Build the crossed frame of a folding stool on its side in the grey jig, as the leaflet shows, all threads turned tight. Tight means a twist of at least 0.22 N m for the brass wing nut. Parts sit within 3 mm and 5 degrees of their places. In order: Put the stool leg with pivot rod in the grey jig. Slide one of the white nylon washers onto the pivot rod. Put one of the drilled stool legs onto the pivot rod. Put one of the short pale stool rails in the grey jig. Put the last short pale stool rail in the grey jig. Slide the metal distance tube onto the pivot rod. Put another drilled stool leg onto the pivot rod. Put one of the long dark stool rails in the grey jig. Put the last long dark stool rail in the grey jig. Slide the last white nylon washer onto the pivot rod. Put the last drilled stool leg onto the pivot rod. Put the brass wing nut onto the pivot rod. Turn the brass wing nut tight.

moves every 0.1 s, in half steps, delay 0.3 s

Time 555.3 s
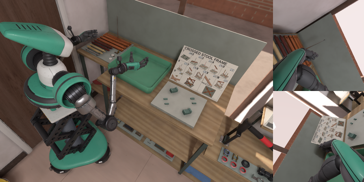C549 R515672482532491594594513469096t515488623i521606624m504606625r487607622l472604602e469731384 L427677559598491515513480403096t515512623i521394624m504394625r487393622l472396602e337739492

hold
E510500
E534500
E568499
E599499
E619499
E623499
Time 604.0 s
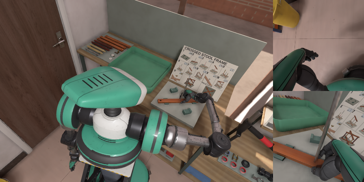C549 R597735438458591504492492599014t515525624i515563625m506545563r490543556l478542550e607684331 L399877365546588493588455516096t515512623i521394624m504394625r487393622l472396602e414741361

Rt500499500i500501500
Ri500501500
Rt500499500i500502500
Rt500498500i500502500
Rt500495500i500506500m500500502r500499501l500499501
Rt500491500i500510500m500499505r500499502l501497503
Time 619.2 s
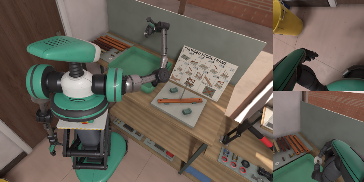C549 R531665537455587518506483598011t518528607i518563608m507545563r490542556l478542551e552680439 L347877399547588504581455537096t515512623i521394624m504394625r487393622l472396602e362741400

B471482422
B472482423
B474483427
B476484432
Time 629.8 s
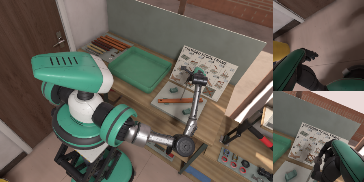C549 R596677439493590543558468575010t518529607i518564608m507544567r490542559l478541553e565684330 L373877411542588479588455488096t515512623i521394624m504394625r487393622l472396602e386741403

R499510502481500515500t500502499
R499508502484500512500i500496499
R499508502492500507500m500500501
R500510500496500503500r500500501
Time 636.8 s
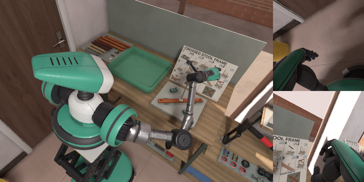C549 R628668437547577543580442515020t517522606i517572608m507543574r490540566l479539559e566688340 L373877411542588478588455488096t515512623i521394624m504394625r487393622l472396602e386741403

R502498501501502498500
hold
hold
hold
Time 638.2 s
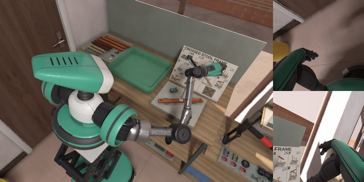C549 R631661438558571540576435504094t516491624i521605624m506594626r490540566l479539559e566688347 L373877411542588479588455488096t515512623i521394624m504394625r487393622l472396602e386741403

Ri501503499
B503503505
B508508513
B514515523
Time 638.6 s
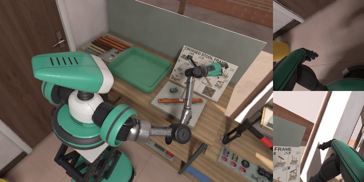C549 R630661438558571540576435504096t515488623i523602626m506606625r490540566l479539559e566688347 L373877411542588479588455488096t515512623i521394624m504394625r487393622l472396602e386741403

R497500510 B520522533
B525528543
B529533552
B533538559
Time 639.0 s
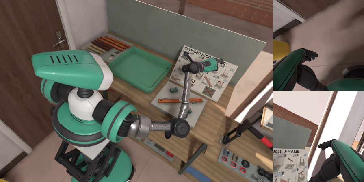C549 R626661452556571544576435507096t515488623i524604625m506606625r490540566l479539559e565688356 L369877413543588481589455492096t515512623i521394624m504394625r487393622l472396602e383741405

B537542565
B540546570
B542548573
B543550575
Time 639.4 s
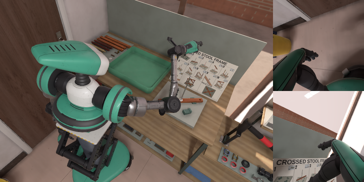C549 R607661493549571551574435518096t515488623i524604625m506606625r490540566l479539559e560688392 L359877419545588487589455504096t515512623i521394624m504394625r487393622l472396602e373741414

B542550576
B542549575
B541547572
B539545568
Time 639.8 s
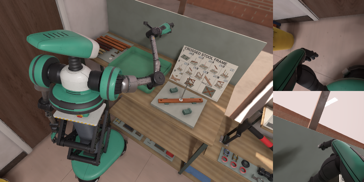C549 R562662559536571561568435535096t515488623i524604625m506606625r490540566l479539559e543688442 L338877427547588498586455526096t515512623i521394624m504394625r487393622l472396602e356741424

B535541563
B532536556
B528531548
B523526540
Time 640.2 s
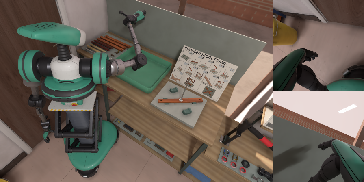C549 R510662604523571567559435549096t515488623i524604625m506606625r490540566l479539559e516688487 L320877429546588508578455543096t515512623i521394624m504394625r487393622l472396602e337741429

B518519530
B512512520
B505506509
hold
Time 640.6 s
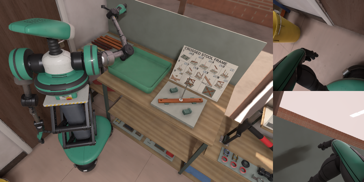C549 R476661626514571569552435556096t515488623i524604625m506606625r490540566l479539559e492688515 L309878428545588513572455552096t515512623i521394624m504394625r487393622l472396602e324741431

hold
hold
hold
hold
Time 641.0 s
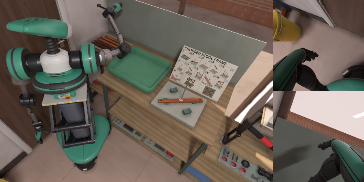C549 R466661631512571570550435557096t515488623i524604625m506606625r490540566l479539559e486688521 L306877427545588515570455555096t515512623i521394624m504394625r487393622l472396602e320741431

hold
hold
R502520499495498504500t500504501i500496500m500495500
R501542504488498508500t500509501i500490500m500489500
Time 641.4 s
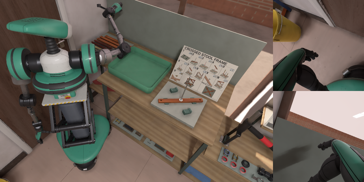C549 R466661631512571570550435557096t515488623i524604625m506606625r490540566l479539559e486688521 L306877427545588515570455555096t515512623i521394624m504394625r487393622l472396602e320741431

R504558505482498511500t500511501i500490500m500487500
R504568505479496514500t500513500i500493499m500487500
R503582503474496518500t500512500i500493499m500488500
R505592505470496519500t500512500i500489500m500488500
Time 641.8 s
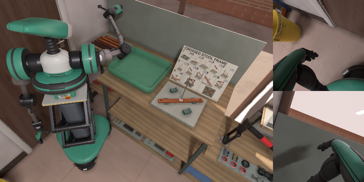C549 R466667631508575566552441561088t515494624i523596627m506599625r490540566l479539559e486689520 L306877427545588515571455555096t515512623i521394624m504394625r487393622l472396602e320741431

R506600507470494519500t500514500i500488500m500488500e498510499
R504606507468494519500t500512500i500488500m500488500e496510499
R504604507469494521500t500510500i500489500m500490500
R504602507469494521500t500502500i500495500m500495500
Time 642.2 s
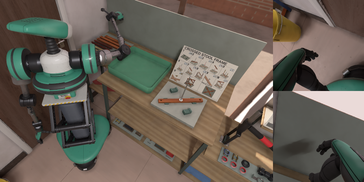C549 R467686631496587550556461573060t515509624i523585625m506584625r490540566l479539559e486692520 L306877427545588515571455555096t515512623i521394624m504394625r487393622l472396602e320741431

R505594505474496518500t500502500i500495500m500497500
R503586503479498514500t500503500i500498500
R503572503484498509500t500503500i500498500m500498500
R501560502489498505500t500501500m500499500
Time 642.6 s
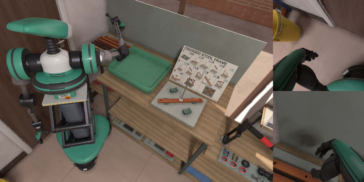C549 R467709632481594528557488581039t515519624i523573625m506573625r490540566l479539559e483695520 L306877427545588515571455555096t515512623i521394624m504394625r487393622l472396602e320741431

R500548500t500502500i500498500m500499500
R500538500t500501500i501500500m500501500
R502520499i500501500
Ri500501500
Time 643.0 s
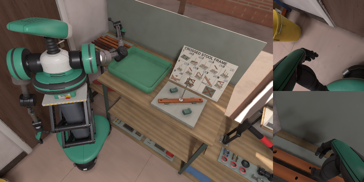C549 R467724632474595517556500583035t515521624i523571625m506571625r490540566l479539559e480697522 L306877427545588515571455555096t515512623i521394624m504394625r487393622l472396602e320741431

hold
hold
R502518499
R504538499
R506546498
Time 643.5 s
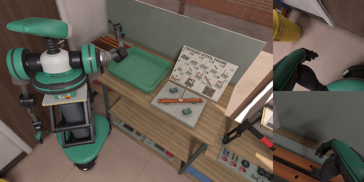C549 R467727632475595517556500583034t515522624i524572625m506572625r490540566l479539559e480699521 L306877427545588515571455555096t515512623i521394624m504394625r487393622l472396602e320741431

R506538500
R502528499
R500518500
R500516500
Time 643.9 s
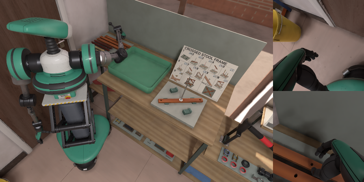C549 R468734632475595517556500583034t515522624i524572625m506572625r490540566l479539559e480701520 L306877427545588515571455555096t515512623i521394624m504394625r487393622l472396602e320741431

R501516502
R503512503
R504508505
R504508505t499502500m500501501
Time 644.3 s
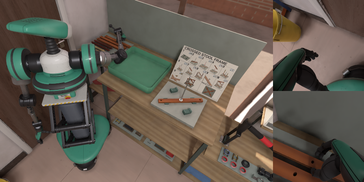C549 R468738632474595517556500583036t515521625i524572625m506572625r490540566l479539559e479703519 L306877427545588515571455555096t515512623i521394624m504394625r487393622l472396602e320741431

R504508505
R503504503m500503502
R502498501m500505503
R499488498t500502499
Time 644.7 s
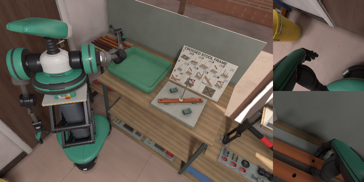C549 R469739633475595518556499583034t515521625i524572625m506569624r490540566l479539559e478703520 L306878427545588515571455555096t515512623i521394624m504394625r487393622l472396602e320741431

R499478498499500502500m500506503
R499468498m500502500e507484504
R500458500m500499499
R501456502t500499501
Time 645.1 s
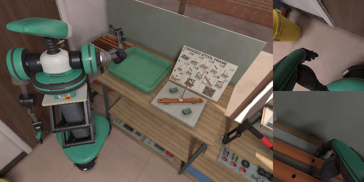C549 R469739633475595517556500583033t514522625i524572625m506569625r490540566l479539559e478702520 L306877427545588515571455555096t515512623i521394624m504394625r487393622l472396602e320741431

R503460503
R503476503
hold
hold
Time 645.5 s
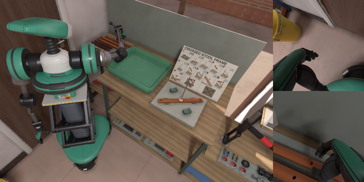C549 R469732633474595517556501583033t515524624i524572625m506573626r490540566l479539559e479699521 L306877427545588515571455555096t515512623i521394624m504394625r487393622l472396602e320741431

hold
R499518498t500498500i500501500m500501500
R499536498
R500540500499498498500
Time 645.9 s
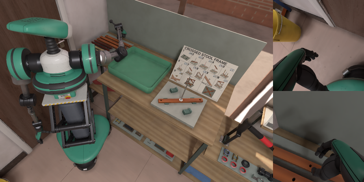C549 R469728634474595517556501583034t515523625i524572625m506572626r490540566l479539559e479698522 L306877427545588515571455555096t515512623i521394624m504394625r487393622l472396602e320741431

R500534500
R499528498
R500522500
R500518500
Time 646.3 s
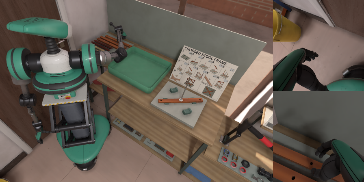C549 R469734633474595516555500583037t514521625i524572626m506573626r490540566l479539559e479700521 L306877427545588515571455555096t515512623i521394624m504394625r487393622l472396602e320741431

R500516500
R500510500
R498508499500500500500
Rt501500499
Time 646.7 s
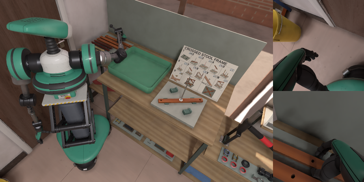C549 R469739633474595517555500583037t514521625i524572626m506573625r490540566l479539559e478702520 L306877427545588515571455555096t515512623i521394624m504394625r487393622l472396602e320741431

R500508500
hold
R500506500m500501501
R498504501
hold
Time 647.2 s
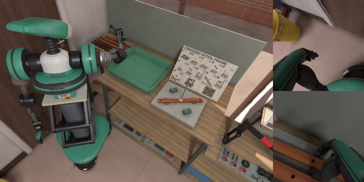C549 R469739633475595518555499583037t515520624i524572626m506572625r490540566l479539559e479702520 L306877427545588515571455555096t515512623i521394624m504394625r487393622l472396602e320741431

hold
Rt500504501i500495500m500496501
hold
Rt500499500i500494500m500495500
Ri500494500m500494500
R498506499i500494500
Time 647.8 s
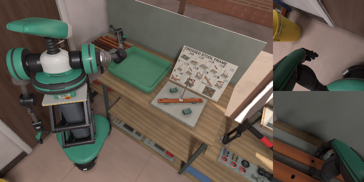C549 R469739633475595517555499583035t515521624i524570626m506572625r490540566l479539559e478702520 L306877427545588515571455555096t515512623i521394624m504394625r487393622l472396602e320741431

Ri500494500m500494500
Ri500499499m500493499
hold
Rm499493499
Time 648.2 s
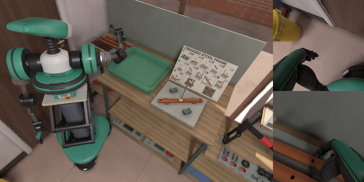C549 R470739634475595518555499583032t515520624i524564626m507570626r490540566l479539559e478702520 L306877427545588515571455555096t515512623i521394624m504394625r487393622l472396602e320741431

hold
Ri500501500m500494499
Rm500494499
hold
Rt500507500i499499500m499497499
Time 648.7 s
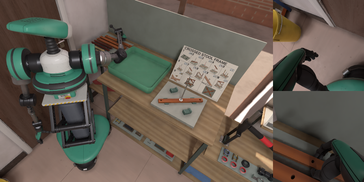C549 R469739634475595518555499583030t515519624i524564625m506566626r490540566l479539559e478702520 L306877427545588515571455555096t515512623i521394624m504394625r487393622l472396602e320741431

Rt501521496i499492498m499491496r500500498l500500498
Rt503533490i498485496m499484493r500500497
R499492498t504535487i498484494m499482491l501500497
R501470496500500500500t504535487i497482494m499480491r500500497
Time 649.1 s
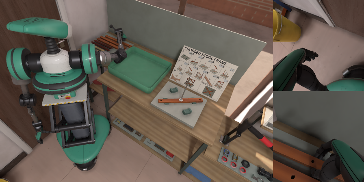C549 R469739634475595518555499583029t515520624i524564625m507563626r490540566l479539559e478702520 L306877427545588515571455555096t515512623i521394624m504394625r487393622l472396602e320741431

R501442496t503532489i497484494m498482492r500500497l501501497
R498426494t502525493i498487496m498485494
R495414491502498499500t503529490i498486495m497484493r500500497l500500498
R491404484502496499500t503533488i498485494m499483492l500500498e519472501
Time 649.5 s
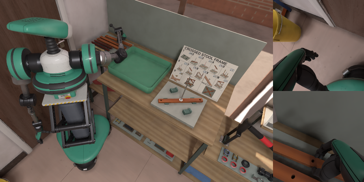C549 R469737633475595517555500583024t515524624i524563625m508563625r490540563l479539557e479701520 L306877427545588515571455555096t515512623i521394624m504394625r487393622l472396602e320741431

R489398476504494499500t504536486i498483493m498481491r500500497l500500498e524470496
R488396472504492499500l500501498
R488394470504492501500r499501498
R485396469504492501500m501482492l500501499
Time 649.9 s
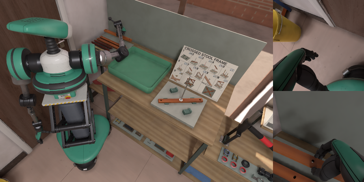C549 R468717630475595518554498584024t515523624i523562625m507562625r491540559l479540553e482697520 L306877427545588515571455555096t515512623i521394624m504394625r487393622l472396602e320741431

R485396469506492498500
R485396469506490498500t502536486m501483492r500501499l500501499
R485396469504490499500
R486398471504492501500
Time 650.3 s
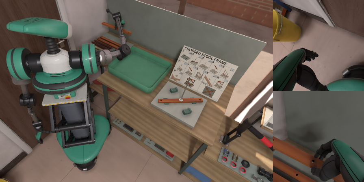C549 R465695624475594521549494587024t516523624i523562625m505561625r490541557l479541552e486691520 L306877427545588515571455555096t515512623i521394624m504394625r487393622l472396602e320741431

R486406473504492501500r500502499
R489418474504494499500
R490432478504494499500e498468509
R491446484
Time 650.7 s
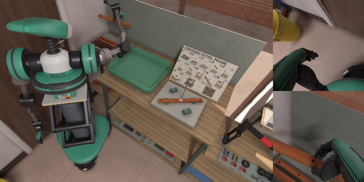C549 R462673618474594523543490590024t515523624i523562625m506562625r490542556l478542551e486685522 L306877427545588515571455555096t515512623i521394624m504394625r487393622l472396602e320741431

R497464488
R499484496500498500500
hold
hold
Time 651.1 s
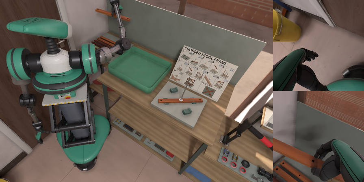C549 R460660614474593524540488591024t515523624i523562625m506562625r490543556l478542551e485679524 L306877427545588515571455555096t515512623i521394624m504394625r487393622l472396602e320741431

hold
B499499498
B496496491
B491492480
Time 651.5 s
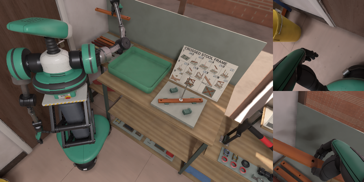C549 R460659614473593524540488591024t515523624i523562625m506562625r490543556l478542551e485678524 L306877427545588515571455555096t515512623i521394624m504394625r487393622l472396602e320741431

B486488469
B482485460
B478481451
B473478442
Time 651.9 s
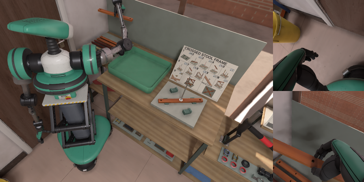C549 R469659609475594525543488589024t515523624i523562625m506562625r490543556l478542551e489678520 L308878429545588513573455552096t515512623i521394624m504394625r487393622l472396602e322741431

B470476434
B467474428
B465472424
B463471421
